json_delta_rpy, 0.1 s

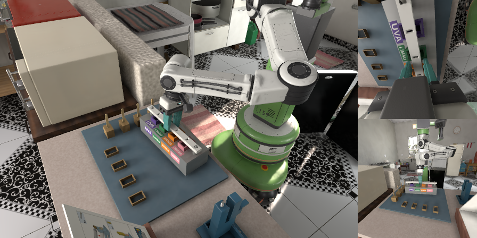R 735 -28 116, 10 -1 -99, -99 7 -10, 32. Base. Camera 1174 464 724, -52 -54 -66, -74 68 3

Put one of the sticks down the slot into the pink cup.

{"arm": {"position": {"x": -0.6, "y": -0.2, "z": 2.8}}}
